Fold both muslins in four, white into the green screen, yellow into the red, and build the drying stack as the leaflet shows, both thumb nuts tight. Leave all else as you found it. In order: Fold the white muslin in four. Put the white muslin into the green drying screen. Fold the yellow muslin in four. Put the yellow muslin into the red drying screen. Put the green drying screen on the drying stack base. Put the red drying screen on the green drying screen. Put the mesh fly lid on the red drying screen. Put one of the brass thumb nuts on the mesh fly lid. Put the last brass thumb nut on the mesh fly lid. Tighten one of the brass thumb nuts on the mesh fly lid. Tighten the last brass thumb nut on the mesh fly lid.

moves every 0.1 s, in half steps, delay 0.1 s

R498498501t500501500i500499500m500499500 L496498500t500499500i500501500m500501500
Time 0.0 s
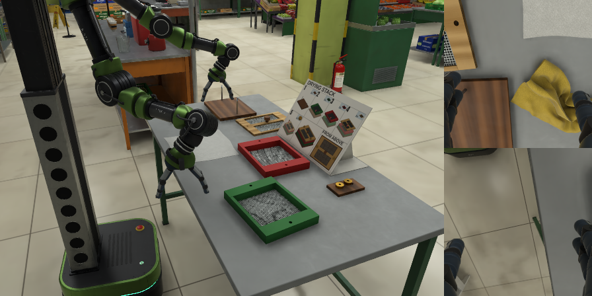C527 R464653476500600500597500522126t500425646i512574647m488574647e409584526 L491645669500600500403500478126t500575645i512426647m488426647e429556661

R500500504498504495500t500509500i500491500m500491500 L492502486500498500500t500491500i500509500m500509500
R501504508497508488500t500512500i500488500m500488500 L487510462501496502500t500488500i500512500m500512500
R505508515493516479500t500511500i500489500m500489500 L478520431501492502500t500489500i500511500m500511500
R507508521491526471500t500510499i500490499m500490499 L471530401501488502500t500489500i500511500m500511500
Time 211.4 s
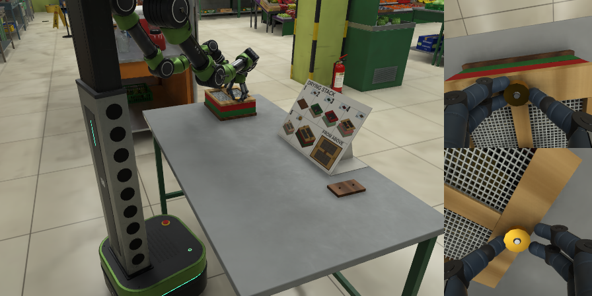C527 R517655694500600498583499444027t500479644i512527647m488519645e484600612 L497655749499600499599501513020t500519644i512482646m488482645e420609686

Rt500510497i500487497m500496499
R501498502502506499500t500510497m500497499 L498498501500506500500
R500498500504518500500t500511496i500485496m500497499 L498498501501520497500
R500498500504534500500t500512496m500497499 L497498499501534497500
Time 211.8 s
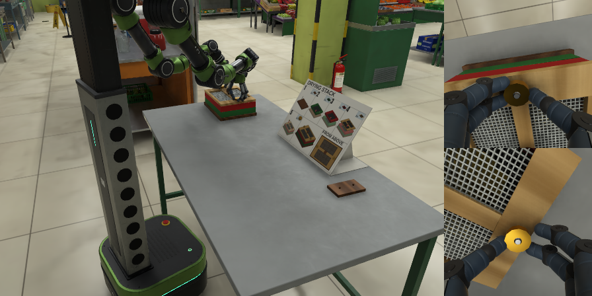C527 R517655694500600499581499442024t500480644i512527647m488515644e484600612 L497655749499600499599501510020t500519644i512482646m488482645e421609686

R500498500504544500500 L497498499501544497500
R500498500503548501500 L497498499501550497500
R500498500502550499500t500512496i500488497m500496499 L497498499501552497500
R500498500502550499500 L499498498502552499500
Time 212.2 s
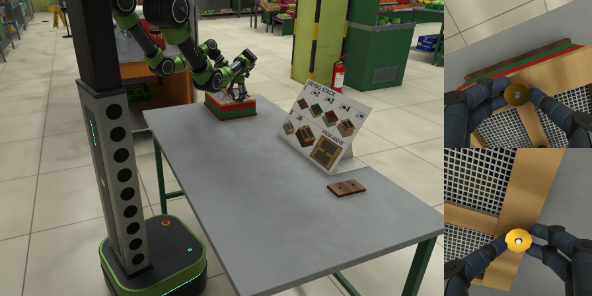C527 R517655694500600500564500423021t500481644i512523646m488515644e481604608 L497655749500600500599500484020t500520644i512482645m488482645e421608689

R500498500502552499500i500491498m500495499 L499498498500552500500
R502498499502552499500 L499498498500554500500
R502498499502552499500i500494498 L497498499500554500500
R501498497502552499500m500494498 L497498499500554500500
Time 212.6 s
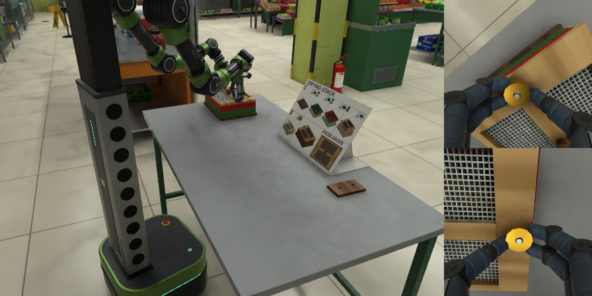C527 R516655695500600500541500409019t500482644i512521646m488515645e478607605 L497655749500600500590500457020t500520644i512482645m488482645e423605692

R501498497502552499500 L499498498500552500500
R501498497502552499500 L499498498500552500500
R501498497500552500500 L498498496500552500500
R501498497500552500500i500495499 L498498496499552498500
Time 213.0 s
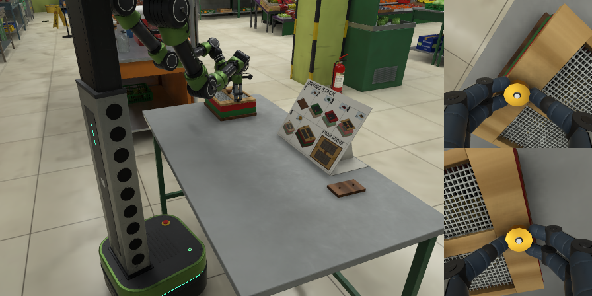C527 R516655695500600501518501402019t500482644i512520646m488515644e476609603 L497655749500600500577500436020t500520644i512482645m488482645e426602695

R501498497500552500500 L497498497500554500500
R498498496500552500500 L497498497500554500500
R498498496502552499500 L498498496500554500500
R501498497502546499500t500507498i500497499m500497499 L498498496500546500500t500493498i500505499m500504499
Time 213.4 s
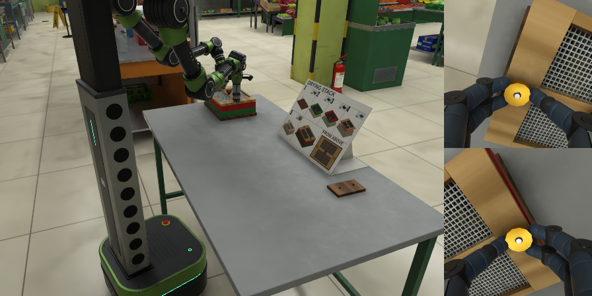C527 R516655695500600500490500400019t500482644i512520646m488514644e473610602 L497655749500600500556500417020t500520644i512482645m488483645e429598698

R504498500t500501500i500499500m500499500 L499498498t500499500i500501500m500501500
R507498501500498500500t500499500i500501500m500502500 L500498500500498500500t500501500i500499500m500499500
R506498499499448498500t500498500i500502500m500502500 L500500500500448500500t500501500i500498500m500498500
R504498500499404498500 L500500500500402500500m500499500
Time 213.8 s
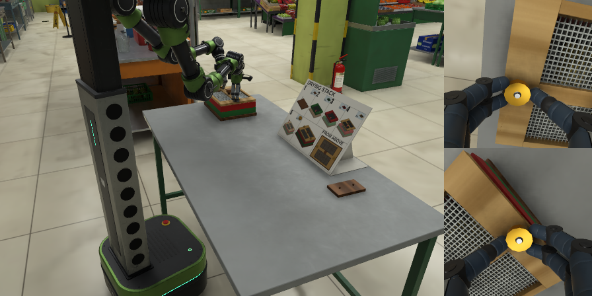C527 R517655695500600500483500401022t500481644i512522647m488517645e473610602 L497655749500600500549500413023t500522644i512481646m488481646e430596700

R502498499499372498500 L500500500500372500500
R500498500502358499500 L502500499499358498500
R498498501503352501500 L502500499499354498500
R498498501503352501500 L502500499501352497500
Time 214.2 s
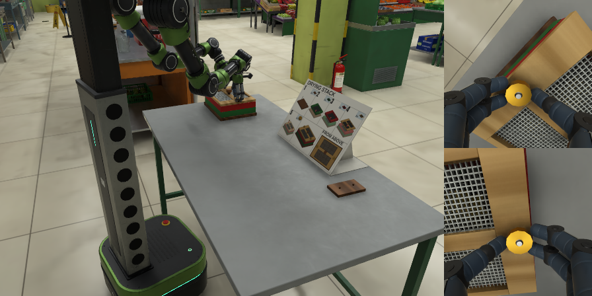C527 R517655695501600499551499414024t500479644i512523646m488518645e479605607 L497655749499600500594501466025t500522644i512480646m488481646e423605691

R498498501501352502500 L500500500501352497500
R498498501501368502500t500498501i500495499m500502501 L501500502503368497500t500502501i500498501m500498501
R497498503502410504500t500504499i500488497m500498500 L501500502503412497500t500497500i500502500m500501500
R494498507502468504500t500511497i500479495m500493499 L501500502503470497500t500492498i500506499m500506499
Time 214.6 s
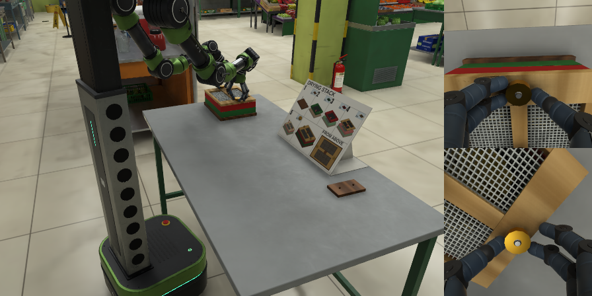C527 R518655694501600500592499461032t500478644i512535649m488518645e485598614 L497655749500600499595501530026t500523645i512480646m488480646e420610685

R496500511503536501500t500514496i500475494m500491498 L500500500502540499500t500486496i500511497m500511497
R495500513503588501500 L500500500500592500500t500488496
R496500511503620501500 L500500500500626500500t500488496i500512497m500508498
R500498509503636501500i500481496m500495498 L500500500499640498500t500487496
